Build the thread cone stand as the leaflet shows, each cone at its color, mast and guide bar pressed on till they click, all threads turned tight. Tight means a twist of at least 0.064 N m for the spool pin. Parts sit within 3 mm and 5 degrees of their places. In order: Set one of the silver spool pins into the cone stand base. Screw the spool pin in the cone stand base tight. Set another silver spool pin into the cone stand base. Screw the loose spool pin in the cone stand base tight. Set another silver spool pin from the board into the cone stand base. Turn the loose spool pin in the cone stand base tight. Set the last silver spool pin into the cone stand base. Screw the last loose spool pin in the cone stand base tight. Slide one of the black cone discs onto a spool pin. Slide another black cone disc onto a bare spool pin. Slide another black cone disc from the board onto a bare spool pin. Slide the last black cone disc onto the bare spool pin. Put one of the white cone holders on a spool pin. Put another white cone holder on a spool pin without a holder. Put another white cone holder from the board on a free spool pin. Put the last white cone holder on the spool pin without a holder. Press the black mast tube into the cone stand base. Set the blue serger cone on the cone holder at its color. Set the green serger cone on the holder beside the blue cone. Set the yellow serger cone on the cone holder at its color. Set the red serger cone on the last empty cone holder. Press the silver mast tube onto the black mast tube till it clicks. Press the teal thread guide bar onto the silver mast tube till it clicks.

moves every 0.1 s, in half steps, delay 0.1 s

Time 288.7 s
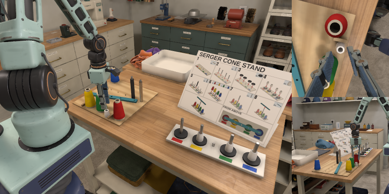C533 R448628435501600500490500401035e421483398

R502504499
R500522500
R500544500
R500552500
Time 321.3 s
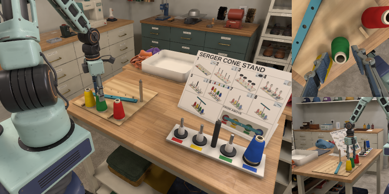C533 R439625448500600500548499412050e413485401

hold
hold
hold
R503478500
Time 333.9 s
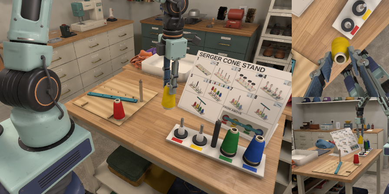C533 R522591405500600500534500406038e444479387

R609500444499508498500
R600516449500506497500
R585530456500506497500e572544517
R558540470
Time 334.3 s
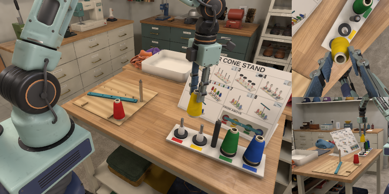C533 R544593392499600500530500404038e461487391

R527538486
R506522498
hold
hold
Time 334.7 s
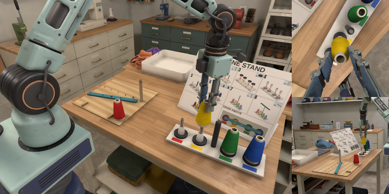C533 R550599389500600499528499404038e470492393

hold
R500516500
R500532500
R500548500
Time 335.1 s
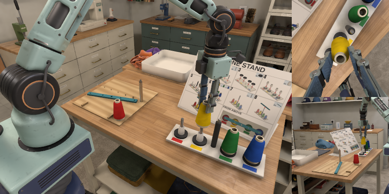C533 R550602390501600499528499404038e470493394

R500556500
R500560500
R500558500
R500548500
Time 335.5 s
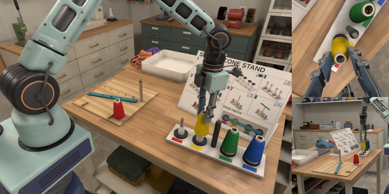C533 R550614390500600499528499404038e474497395

R499538498500502500516
R500522500
R500508500500500500500
hold
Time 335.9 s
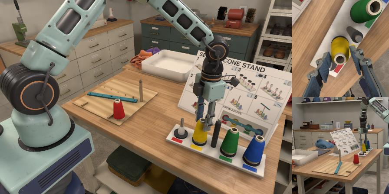C533 R550621390500600499528499404052e477501397

hold
R500500500
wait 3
R500476500e488492501
R498450501e478480497
R492422503e466466489
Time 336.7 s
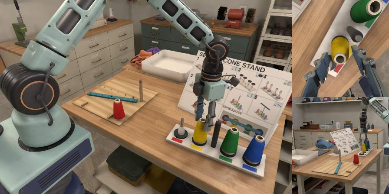C533 R550619390500600499528499404055e477500397

R482408506e455458485
R452420523e434450488
R419442539e417448489
R396468549e412452488
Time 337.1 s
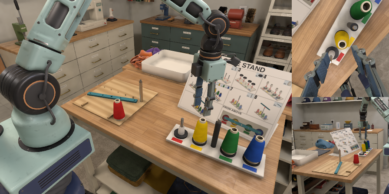C533 R545602392501600500528500404055e466491394

R387488554e414458484
R385504555e421464484
R385510555e428470480
R384514553500498503500e434476478
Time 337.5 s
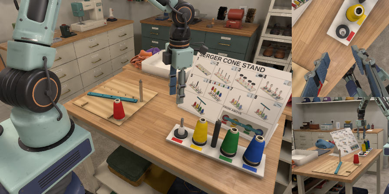C533 R522598403501600500528499404055e447481391

R386514552e440480476
R387514554
R385514555
R387514554
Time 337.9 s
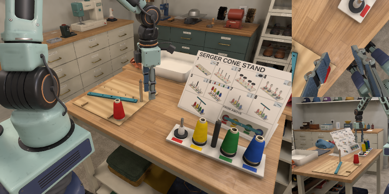C533 R497601416501600500529499404055e434477386

R387516554
R392522550
R404528546
R437534530501498502500e473510524
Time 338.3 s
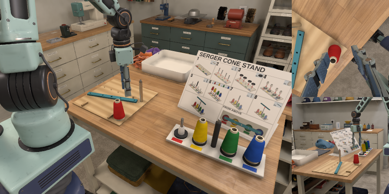C533 R473604427501600499529499404055e425475383

R468536515e484512531
R488524504501500502500
hold
hold
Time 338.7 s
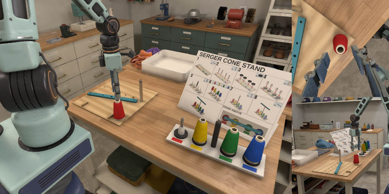C533 R463611432501600499529499404055e421477388

R501498502
R501502502
R500514500
R500528500
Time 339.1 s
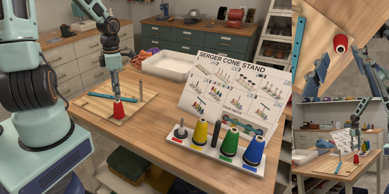C533 R463611432500600500529500404055e421477388

R500542500
R501550502
R500546500
R500534500500500500474
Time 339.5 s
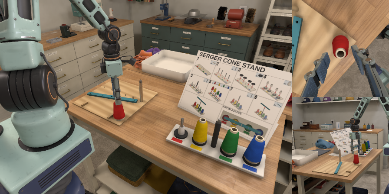C533 R463620432500600500529500404055e423481396

R499518498
R500508500
hold
R500502500
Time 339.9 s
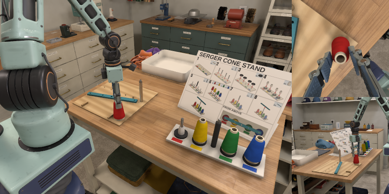C533 R463625432500600500529500404041e424483399

hold
hold
hold
hold
R500478500
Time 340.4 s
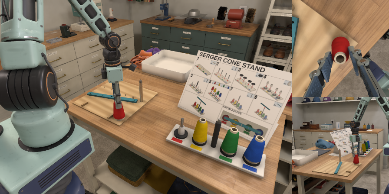C533 R463625432500600500529500404039e424483399

R506452498
R527426489
R551414478
R578422466
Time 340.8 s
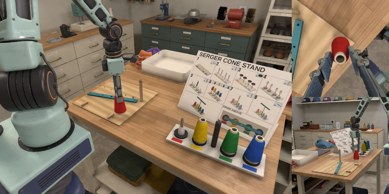C533 R467613430500600500529500404039e423479392

R598442456
R612458452499502498500
R614468451e533506510
R613476449e537512521
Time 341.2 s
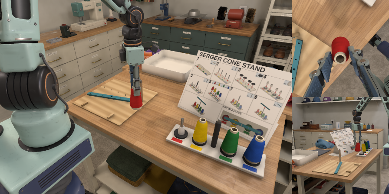C533 R489601420500600500528500404039e430475383

R614480448e545514525
R616480450e552518528
R614480451e558522528
R610488452
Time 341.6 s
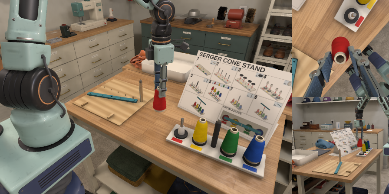C533 R513596409500600500528500404039e440478388

R601498456
R570514470500502497500
R538526483
R513520494
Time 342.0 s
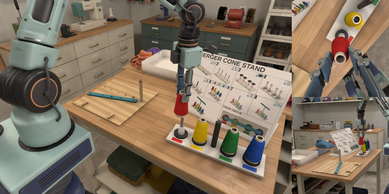C533 R531596401500600500528500404039e454484393

R503506500500500500500
hold
hold
R499516498
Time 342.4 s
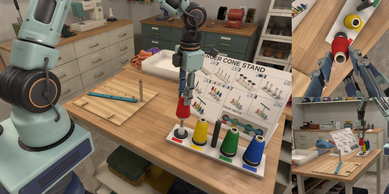C533 R532599400500600500528500404039e456486394

R499532498
R500548500
R500556500
R500558500
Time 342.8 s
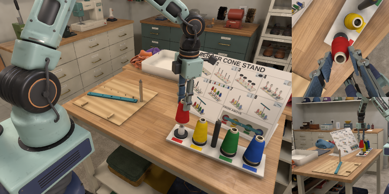C533 R532607400500600500528500404039e458488396

R500556500
R499548498
R498538501500500500515e512518516
R500522500
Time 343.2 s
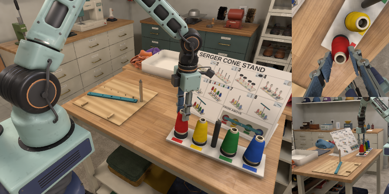C533 R532618400500600500528500404039e464492399

R500510500
hold
hold
hold
R500476500
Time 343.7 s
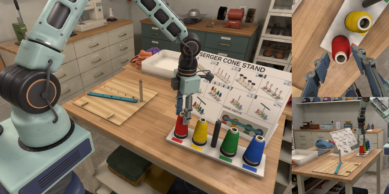C533 R532621400500600499528500404054e465494401

R500450500
R498422504
R493408513500500500472
R474414538
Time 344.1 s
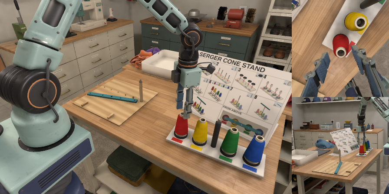C533 R532614400500600500528500404054e460490398

R454432567
R438456590e439486507
R434478598e445496518
R431494603e452502523
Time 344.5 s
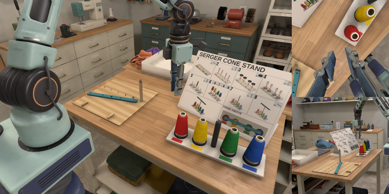C533 R524596413501600500528500404026e448484395

R431502603
R429506604
R431508606
R429508604
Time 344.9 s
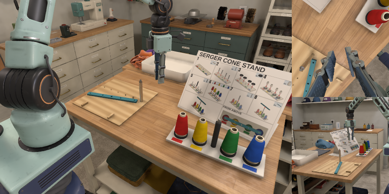C533 R511595433501600499528499404026e439485401

R433508602
R436516596e467528539
R441524587
R462532558
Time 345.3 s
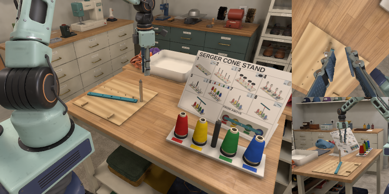C533 R495598458501600499528499404026e432490409

R481532528
R495522509
hold
hold
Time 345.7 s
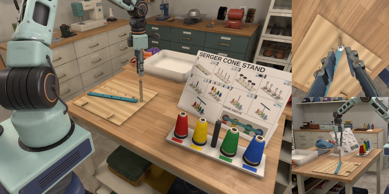C533 R489604466500600499528499404026e430495414

hold
hold
R500518500
R500536497
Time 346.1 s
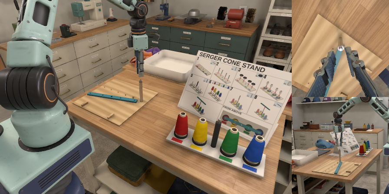C533 R489604466500600500528500404026e430495414

R502544499
R500540500
R500524500
R499510498
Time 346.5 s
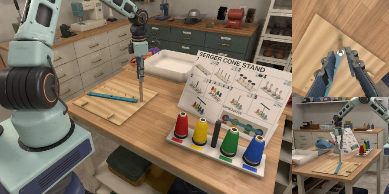C533 R489611466500600500528500404026e431497417

hold
hold
hold
R500500500500502500474
hold
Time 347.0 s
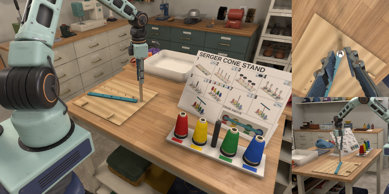C533 R489613466500600500528500404026e431498417

hold
hold
hold
hold
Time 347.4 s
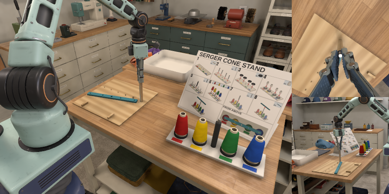C533 R489613466500600500527500404009e431498417

hold
hold
R500478500
R503452498
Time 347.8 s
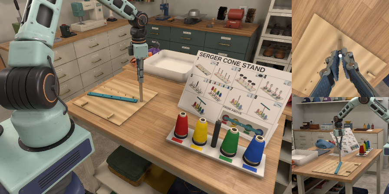C533 R489613466500600500527500404009e431498417

R516428482
R534418463
R553422441500500500500e513464459
R567438424e520470461
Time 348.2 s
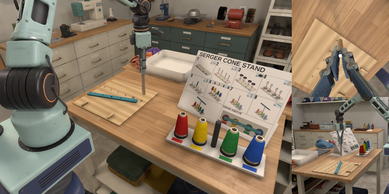C533 R494597461501600500527500404009e432492411

R576454415e530476464
R579464412e534482468
R579470412
R579472410
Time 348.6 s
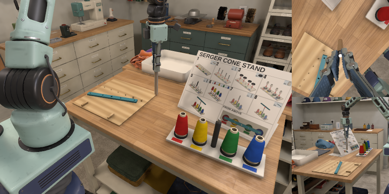C533 R510588442500600500527500404009e437486402

R582470410500502500500
R580470411
R580470411
R579470410
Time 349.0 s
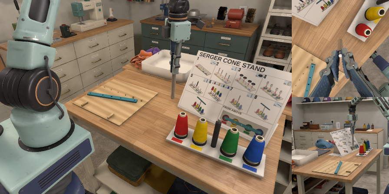C533 R527581422500600500526500403009e446484396

R579472410e545510490
R579472412499502498500
R580472411
R579472412
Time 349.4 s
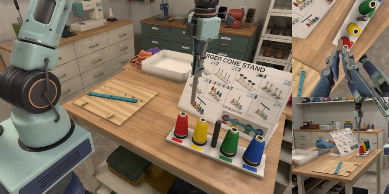C533 R544575402500600500525500403009e457486393

R577480414
R569492423
R547510447
R526524472
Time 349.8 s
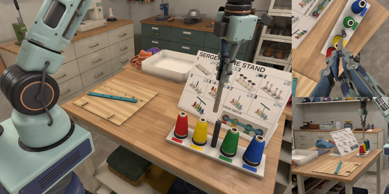C533 R559572384500600500525500403009e471490388

R508518491
R502506499
hold
hold
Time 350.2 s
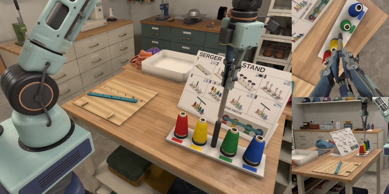C533 R561575382500600500525500403009e474492387

R500502500
R499504498
R499508498
R500510500
R501512502
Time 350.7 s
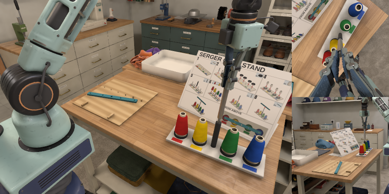C533 R561576382500600500525500403009e474492387

R500512500
R500510500
hold
R500502500
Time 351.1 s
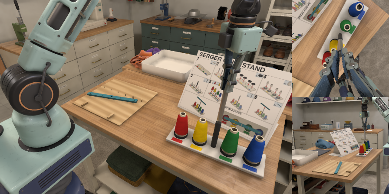C533 R561578382500600500525500403009e474493388

hold
hold
R500510500
R500520500
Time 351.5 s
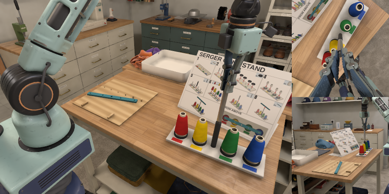C533 R561579382500600500525500403009e475493388

R500524500
R500524500e504508512
R498532501
R500538503
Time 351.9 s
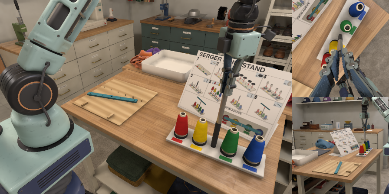C533 R561581382501600500525500403009e475493389

R498536501
R500536500
hold
hold
R500526500
